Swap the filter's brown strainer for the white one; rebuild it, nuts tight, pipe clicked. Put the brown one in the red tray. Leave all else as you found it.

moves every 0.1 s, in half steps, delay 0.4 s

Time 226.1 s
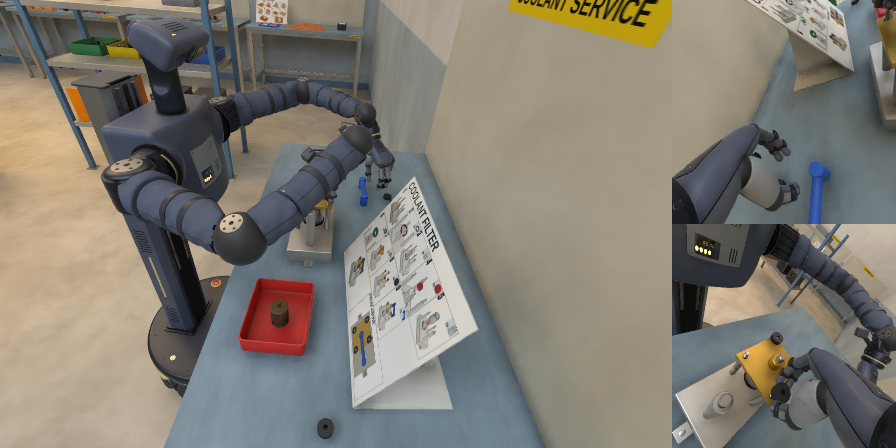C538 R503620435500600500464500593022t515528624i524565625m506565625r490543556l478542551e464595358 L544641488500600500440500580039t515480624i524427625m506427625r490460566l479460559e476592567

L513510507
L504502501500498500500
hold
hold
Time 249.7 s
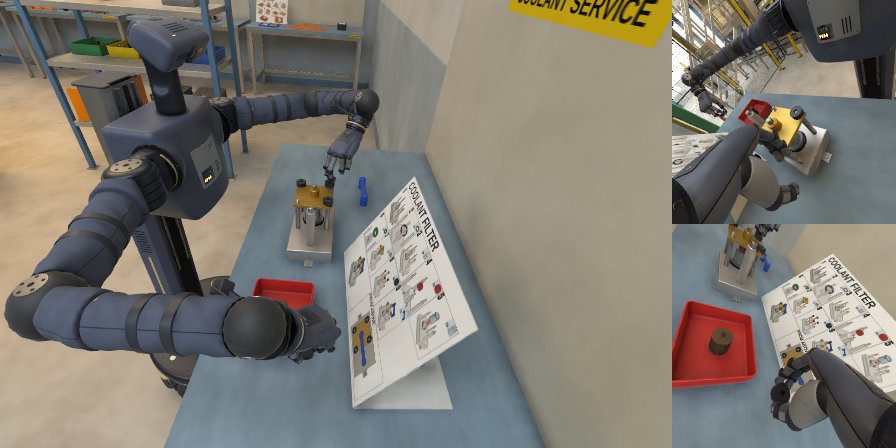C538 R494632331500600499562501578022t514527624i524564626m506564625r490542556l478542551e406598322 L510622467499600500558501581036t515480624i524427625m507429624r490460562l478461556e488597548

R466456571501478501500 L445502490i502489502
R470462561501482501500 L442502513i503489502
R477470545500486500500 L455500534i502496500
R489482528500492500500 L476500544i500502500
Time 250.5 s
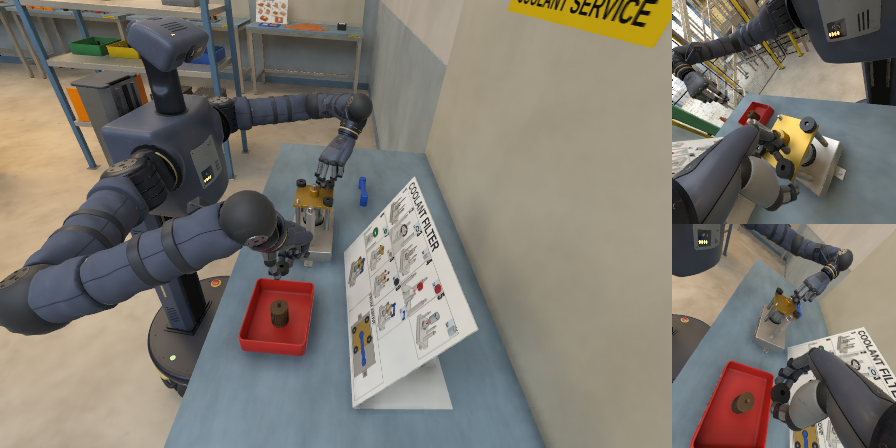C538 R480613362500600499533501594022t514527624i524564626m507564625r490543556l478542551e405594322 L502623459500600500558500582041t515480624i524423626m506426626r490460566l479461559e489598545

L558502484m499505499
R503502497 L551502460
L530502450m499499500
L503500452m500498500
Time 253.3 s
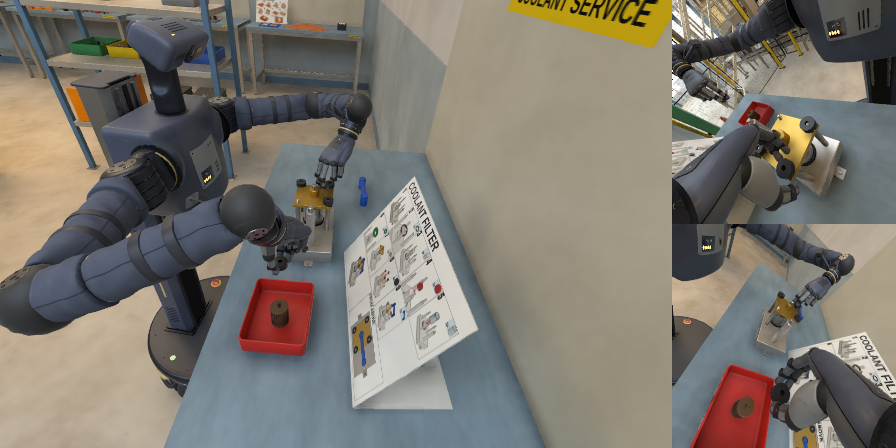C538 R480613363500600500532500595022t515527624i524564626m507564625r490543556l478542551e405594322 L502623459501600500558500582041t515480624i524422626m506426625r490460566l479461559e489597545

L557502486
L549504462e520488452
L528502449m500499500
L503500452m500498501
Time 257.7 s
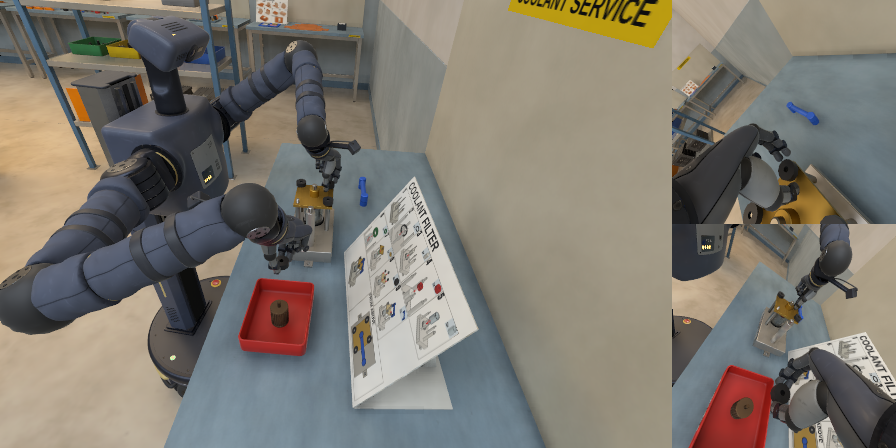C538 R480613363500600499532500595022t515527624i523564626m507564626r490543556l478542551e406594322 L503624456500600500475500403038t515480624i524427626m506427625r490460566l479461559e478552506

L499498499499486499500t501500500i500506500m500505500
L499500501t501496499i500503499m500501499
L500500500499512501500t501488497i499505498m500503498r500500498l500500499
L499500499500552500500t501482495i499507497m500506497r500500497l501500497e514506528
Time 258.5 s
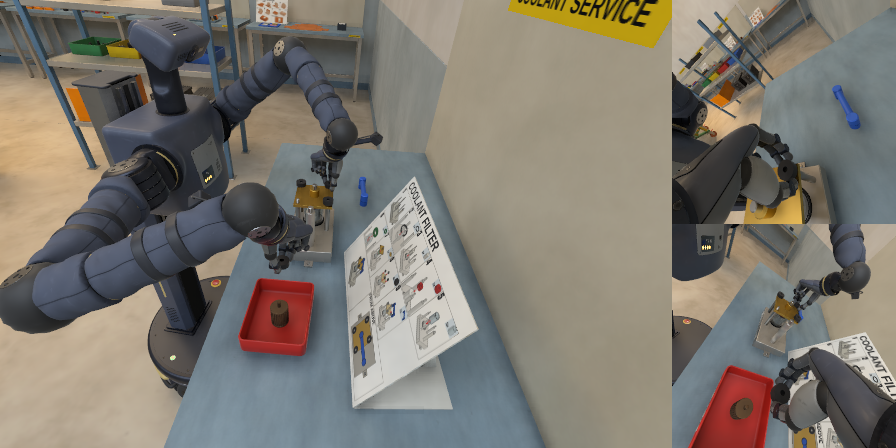C538 R481613363500600500532500595022t515527624i523564626m507564626r490543556l478542551e406594322 L504624456500600500527500404024t515474624i524436626m506434625r490460565l479461559e472548494

L500498503500612500500r500500497l500500498
L500498503499612499500e496494592
L500498503499612499500t499483495r500499498l500499498
L500498503500612500500
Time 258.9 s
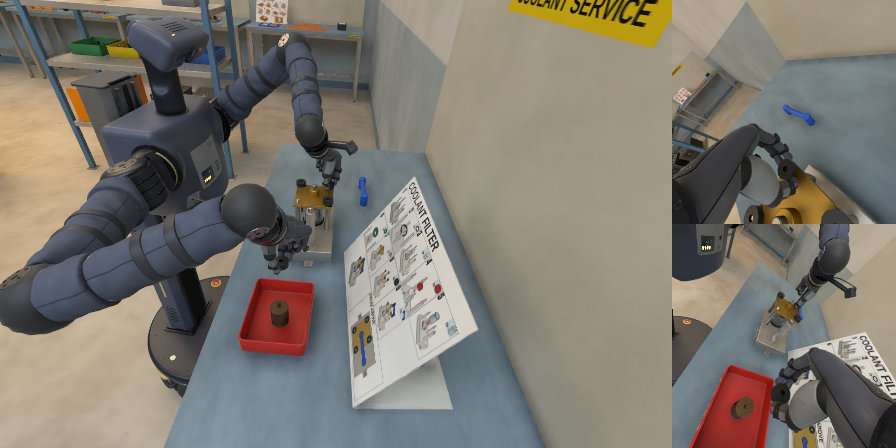C538 R480613363500600500532500595022t515527624i523564626m507564626r490543556l478542551e406594322 L503624456500600500450500414023t516473624i524436625m506435624r490460561l479460555e474547505

L500498503500610500500e501536615
L500498503499608499500r500499499l500499499
L500498503499606499500e497556602
L500498503499598499500
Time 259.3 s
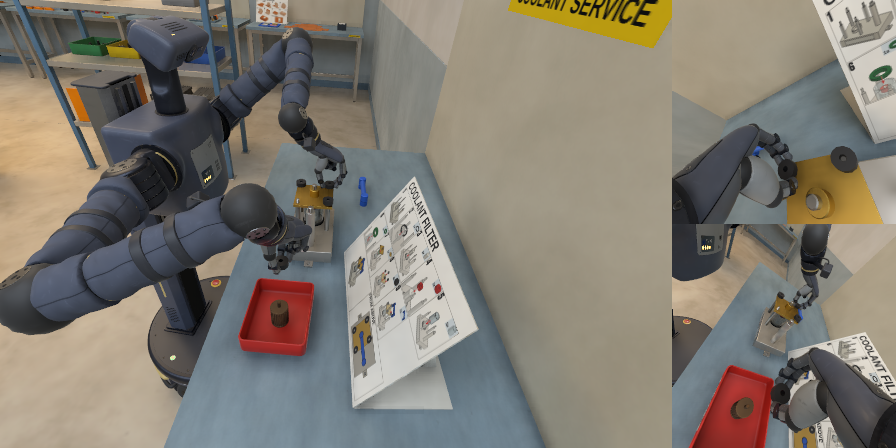C538 R480613363500600500532500595022t515527624i524563625m506564625r490543556l478542551e406594322 L503624456500600500402500480023t516473624i523436625m506435624r490459558l479460552e474547524

L503498503497588500500r499499499
L503498503499584501500
L501498501499582501500e520574531
L501498501497580500500e531596517
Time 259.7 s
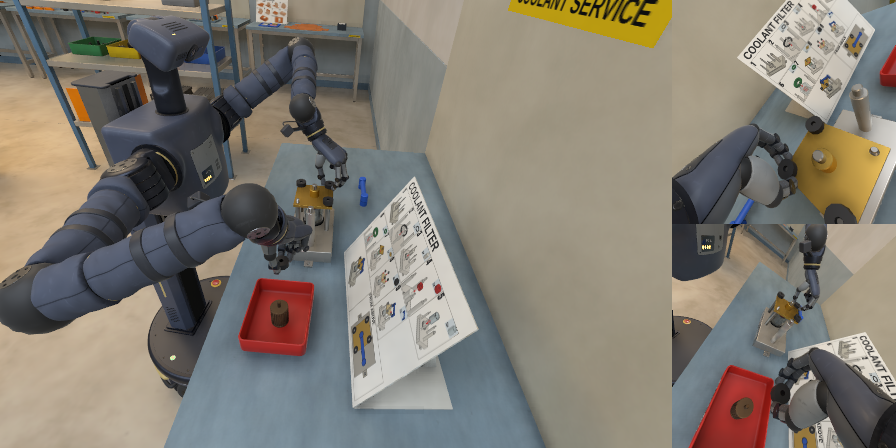C538 R480613363500600500532500595022t515527624i524563625m506564625r490543556l478542551e406594322 L503624456500600501422500563023t516472624i524435625m506435625r490458557l478459551e475560550

L503498503499584501500e541612496
L503498503500592500500t498484496i499510497r500499499e542604475
L501500501500600500500
Rt501518495i498490497m500493498 L503500500499606501500
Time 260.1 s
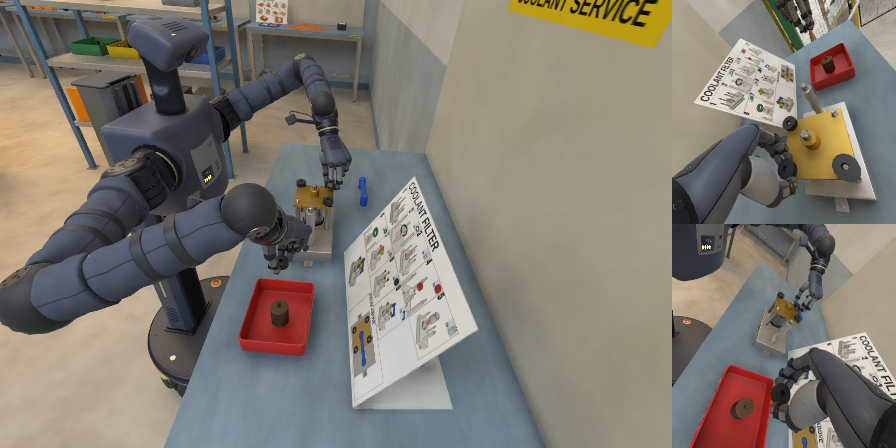C538 R480613363500600500532500595022t515527624i524563625m506564625r490543556l478542551e406594322 L503624456500600501465499594023t515472624i524435625m506435625r490458556l478459551e477570556

L503498500499592501500
L503498500499552501500
hold
L500498500
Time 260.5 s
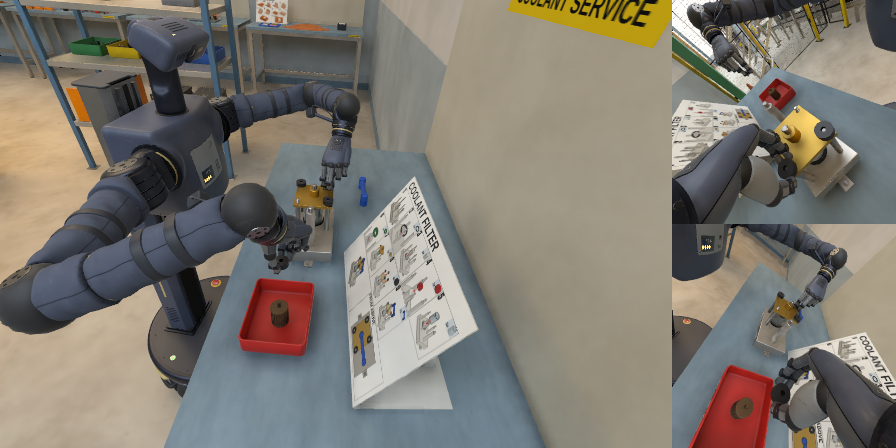C538 R480613363500600500532500595022t515527624i524563625m506564625r490543556l478542551e406594322 L503624456501600501534499594022t515472624i524435625m506434625r490457556l478459551e486590551

hold
Lt499491498i499506499m500505499
Lt500498500i500501500m500501500
L501498501500482500500t500501500i500499500m500499500e494492514
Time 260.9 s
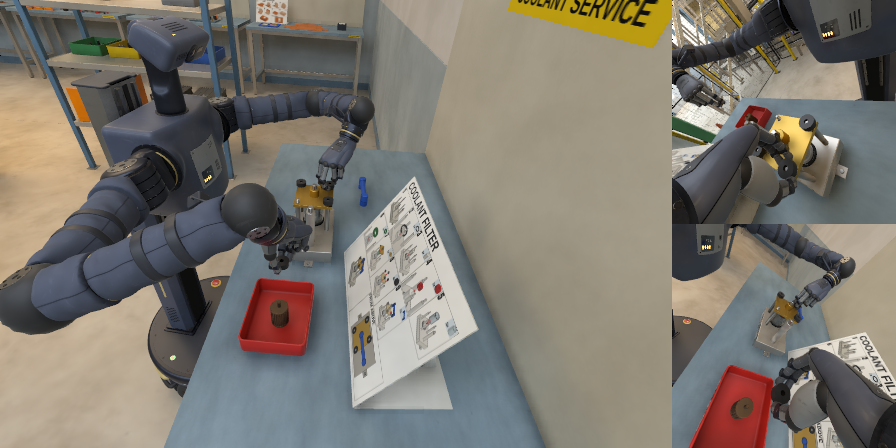C538 R480613363500600500532500595022t514527624i524564626m506564625r490543556l478542551e406594322 L503624456500600500563500578022t514472624i524435625m506434625r490457556l478459551e490594542

L501500501501440501500t500502500i500498500m500497500
L501500501500408500500t500503500i500497500m500496500e467472566
L499500501500400500500t500506500i500493500m500494500r500501501l500501501
L497498500500402500500i499493499m500496500r500501502l500501504e465446547
L499500499499406499500t501503500i499496499r500502506l500501503
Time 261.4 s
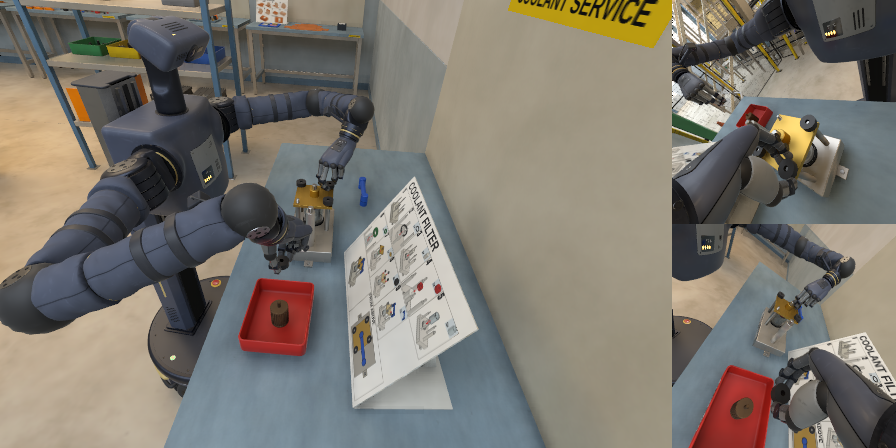C538 R480613363500600500532500595022t514527624i524564626m506564625r490543556l478542551e406594322 L503624456500600500559500581025t514473625i525434626m507433625r490457556l478459551e489594544

L499500499499410499500i499499500r500501504l501501506
L497500500500412500500i500501500r500503504
L500500500500410500500r500502503l501501504e496442473
L500500500500408500500r500501503e499432456
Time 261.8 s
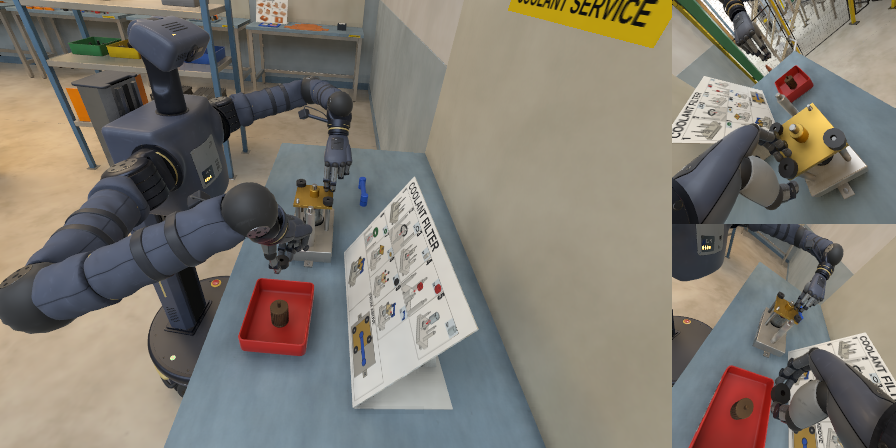C538 R480613364500600500532500595022t514527624i524564626m506564625r490543556l478542551e406594322 L504624456500600501492499600037t514479625i525427626m507427625r490458557l478459553e482585556

L499498499500402500500
L499498499500394500500e510440411
L501500499500388500500r500499501
L501500499501388501500r500499501e510456388
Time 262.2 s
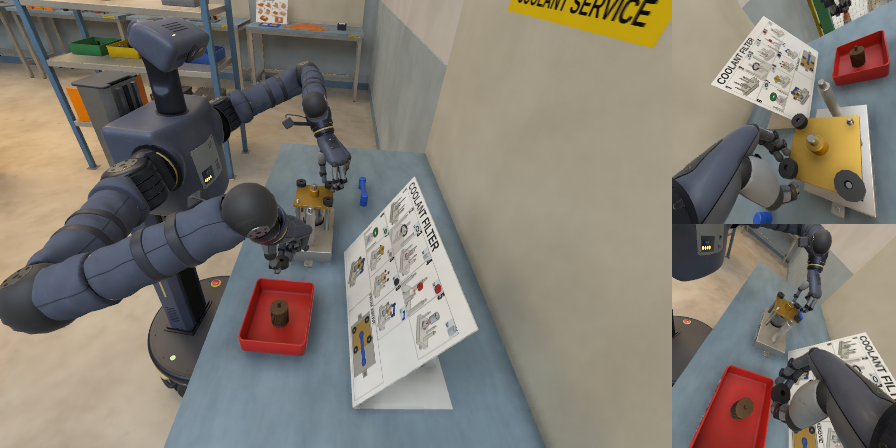C538 R480613364500600499532500595022t514527624i524564626m506564625r490543556l478542551e406594322 L504624456500600500425500567038t515480625i524427625m507427625r490461563l479461559e479570552

L500500500503388500500r500499501
L497500500503388500500
L497502500501388501500r500500501e494480401
L497502500503388503500e477466404
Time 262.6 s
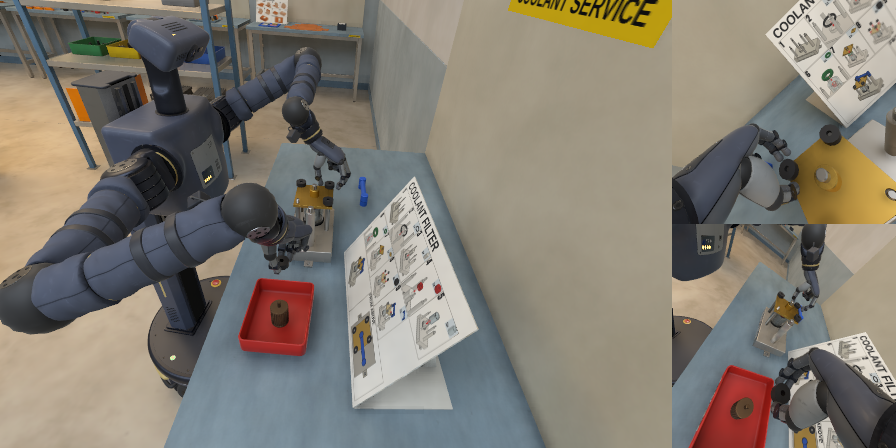C538 R480613363500600499532500595022t514527624i524564626m506564625r490543556l478542551e406594322 L504624456500600499400500494038t515480625i524427625m507427625r490460565l479461559e481559532

L497500500501388501500e473470414
L499498499501390501500t500495500i500504500m500504500e479484428
L500498500500402500500m500505500
L500500500500416500500t500495500i500504500m500505500e486494458
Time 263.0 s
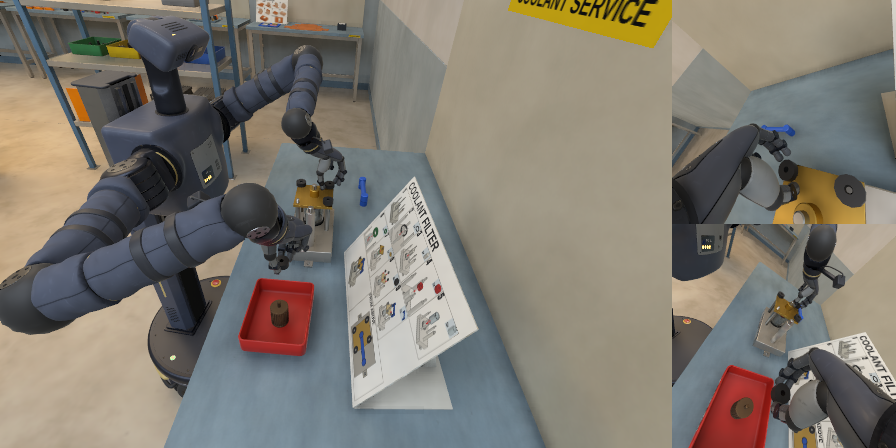C538 R480613363500600499532501595022t514527624i524564626m506564625r490543556l478542551e406594322 L504624456501600499430500429038t515480625i524427625m507427625r490460566l479461559e482556516

L499504501500432503500t500495500i500504500m500505500e462472445
L500498500499462501500t500500499i500504500m500505500e466474460
L499496499499488499500t501500500i500504500m500505500
Li500505500m500501499
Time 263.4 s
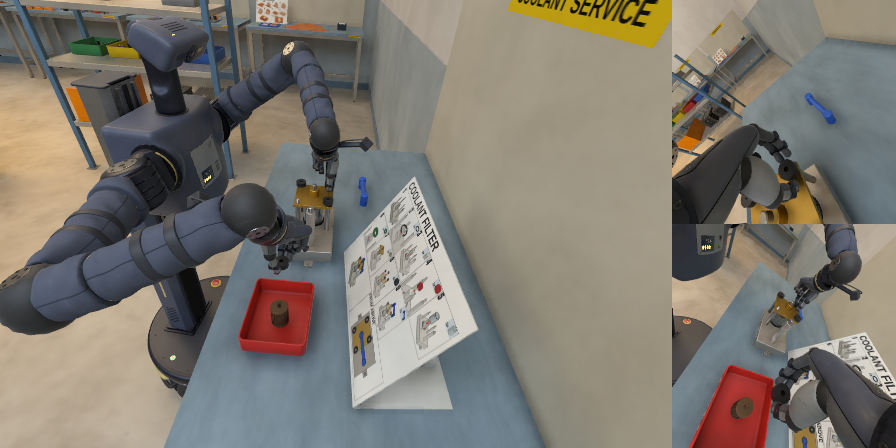C538 R480613363500600500532500595022t514527624i524564626m506564625r490543556l478542551e406594322 L503624456501600500503500400031t515476625i524430625m507430625r490460566l479461559e478552501

L501502501500514500500t500495499i499502499m500503498e504502507
L500502500501556501500t501487497i499504498m499506497r500500497l500499498e520510534
L500500500500594500500t502481495i499505498m499509497l501500497e523508554
L501500501500608500500t501483495i499506498r500500497l501500497
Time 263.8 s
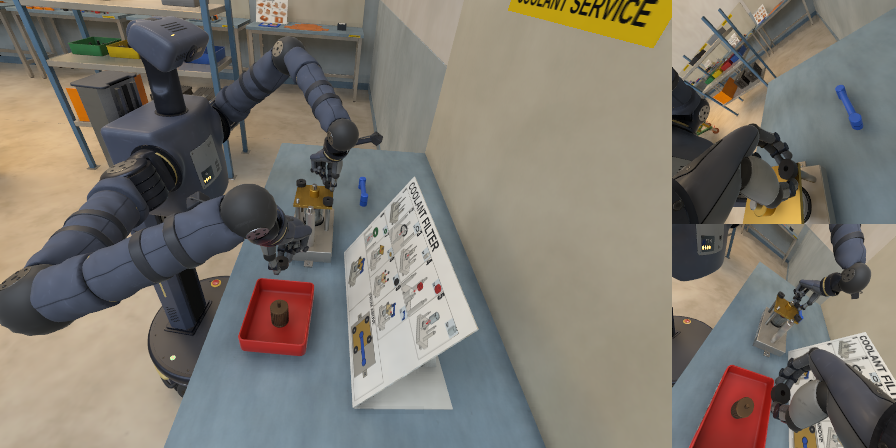C538 R480613363500600500532500595022t514527624i524564626m506564625r490543556l478542551e406594322 L503624456500600500535500406026t515475624i524433625m507434626r490460566l479461559e472548493

L500498503500612500500i499507498r500500497l501499498
L500498503500612500500t500484495r500500497l501500498
L501500501500610500500t499484495r500500497l500500498e493484578
L501498501500610500500
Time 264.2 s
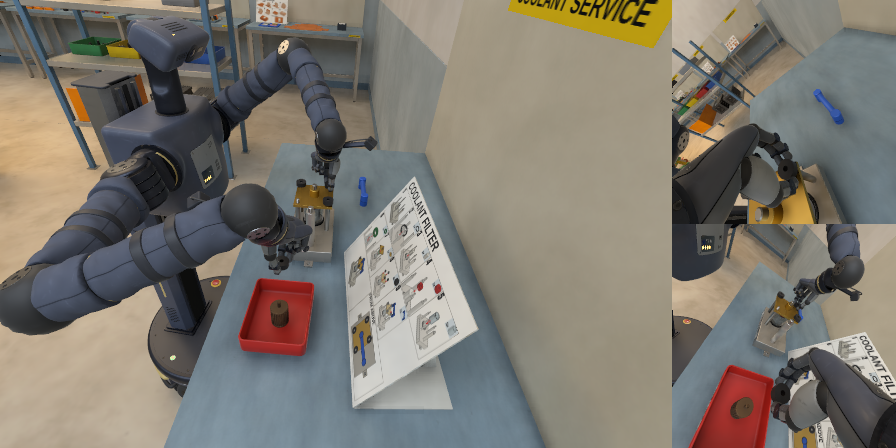C538 R480613363500600500532500595022t514527624i524564626m506564625r490543556l478542551e406594322 L503624456500600500498500400023t516473624i524435625m506435625r490460564l479461558e475549500

L500498503499610499500t498484496i499506499r500499497l500500498
L500500503497610500500e500522613
L501498501499610501500l500499498
Rt503518495m500492497 L500500503500608500500r499499498
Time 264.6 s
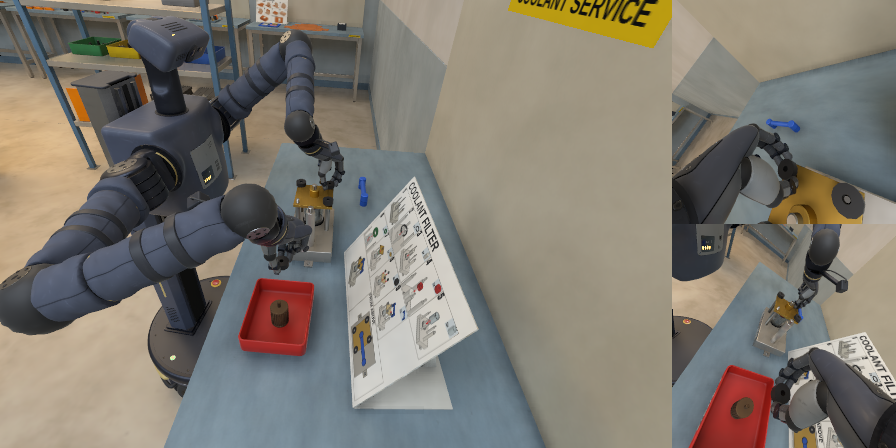C538 R480613363500600500532500595022t514527624i524564626m506564625r490543556l478542551e406594322 L503624456500600500424500435022t517473624i524436624m506436625r490460560l479461555e474546514

L500500503500604500500e499556598
L501500501499594501500
L501500501499584501500t497485495i499507498r500498499l500499499
L503500503499582501500
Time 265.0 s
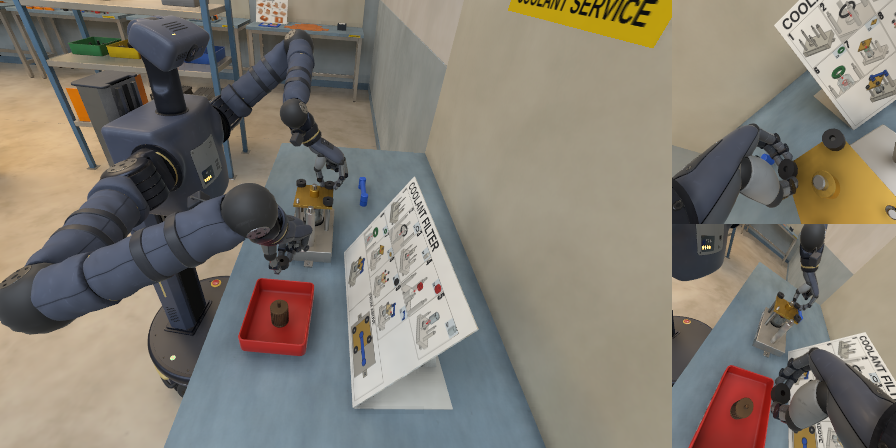C538 R480613363500600500532500595022t514527624i524564626m506564625r490543556l478542551e406594322 L503624456500600501401500513022t516473624i524436625m506436625r490459558l479460553e474551536

L501498501497580503500e521580530
L501498501497578503500e533600516
L503500503499584501500e541612496
L503500503500594503500e544600470
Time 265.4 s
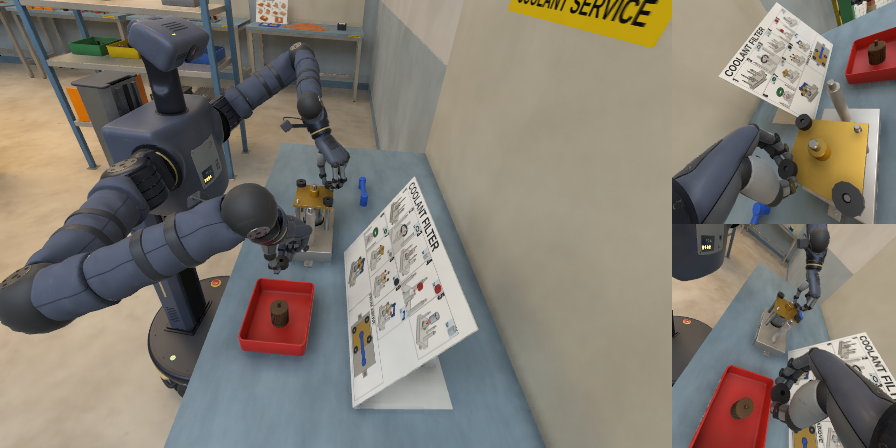C538 R480613363500600500532500595022t515527624i524564626m506564625r490543556l478542551e406594322 L503624456501600501434500575022t516472624i524435625m506436625r490458556l478459551e475563553

L501500501500600503500
L500500500500606503500
L500500500500590503500t494486496i499509497m501508497
L499500501500548503500
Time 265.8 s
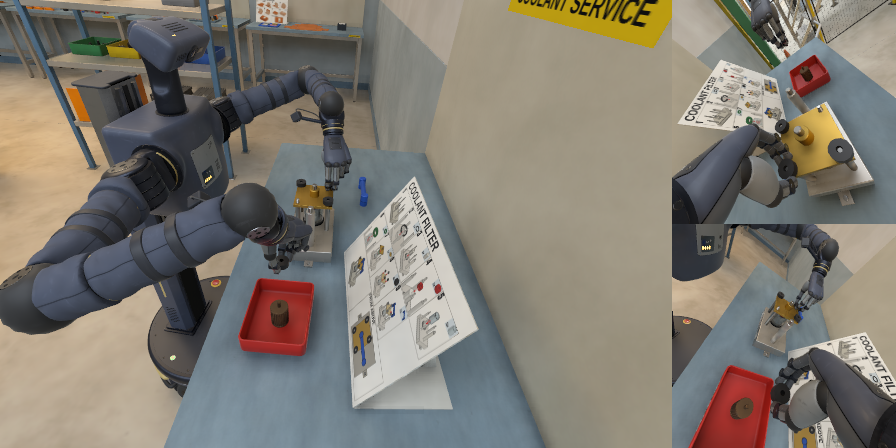C538 R480613363500600500532500595022t515527624i524564626m506564625r490543556l478542551e406594322 L503624456501600500490500599022t516472624i524435625m506436625r490457556l478458551e481582556

Lt491486496m501506498
L494498506
hold
Lt498492498i499506499m500503499
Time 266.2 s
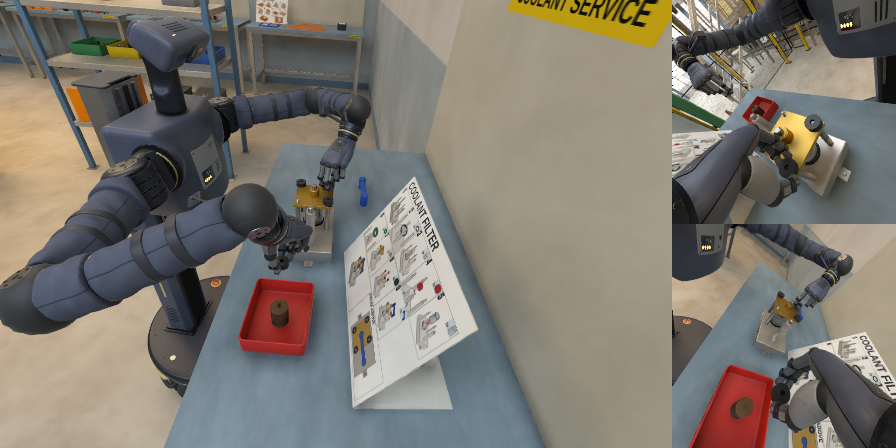C538 R481613363500600500532500595022t515527624i524564626m506564625r490543556l478542551e406594322 L504624456501600500557500582022t519471624i524433625m505437625r490457556l478458551e489594544

Lt501500500i500501500m500501500
L494498506500496500500t501502500i500499500m500499500
L496500504500486500500t500503500i500498500m501497500
L496500504501462501500t500503500i500497500m501496500e487486530
L497500503501424501500t500505500i500494500m500492499r500501502l500501501
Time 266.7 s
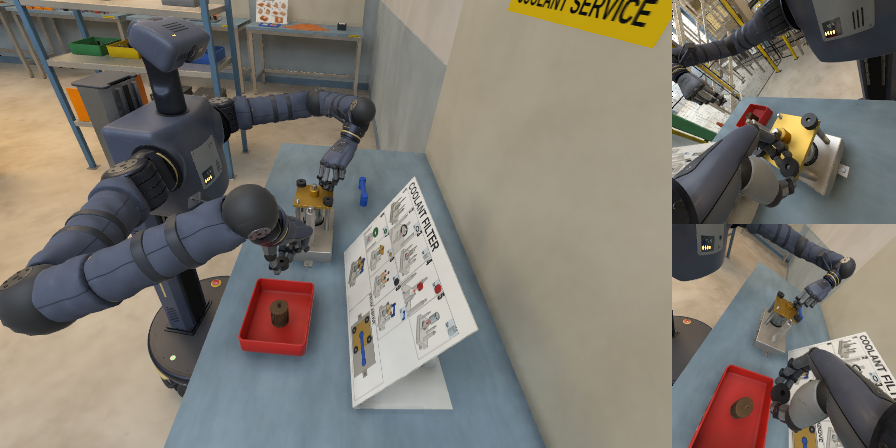C538 R481613363500600500532500595022t515527624i524564626m506564625r490543556l478542551e406594322 L504624456500600500562500578021t514471624i524433625m505437625r490457556l478458551e490594542

L497500503500400500500i500497500m500492499r500502504l500501504
L499498501499400499500t500504501r500501503l500501503e462448555
Rt501518495 L499498499499404499500m501498501r500501506l501501505
L497498497497408500500l501500503
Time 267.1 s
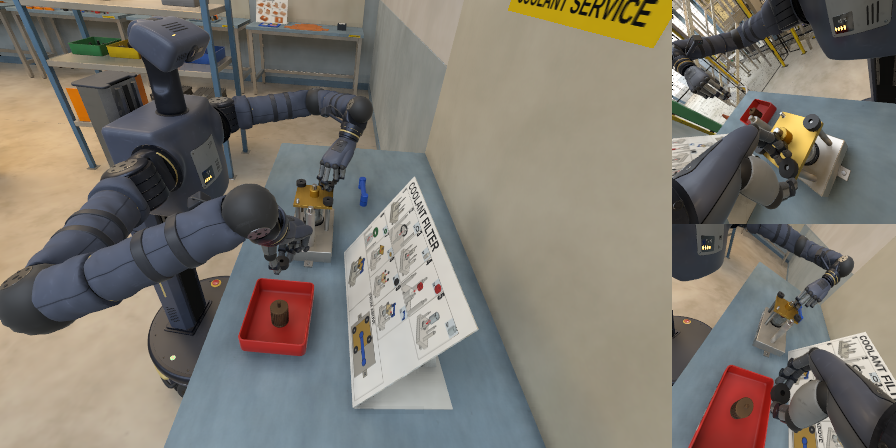C538 R481613363500600500532500595022t515527624i524564626m506564625r490543556l478542551e406594322 L504624456500600500551500586028t515474624i524430626m506433626r490457556l478458551e489593546

L497500497497414500500r500501505l500499503
L500500500500414500500m500501500r500500502l500500502e493446482
L500500500500410500500r500500502e497436463
L499498499500406500500e501432445
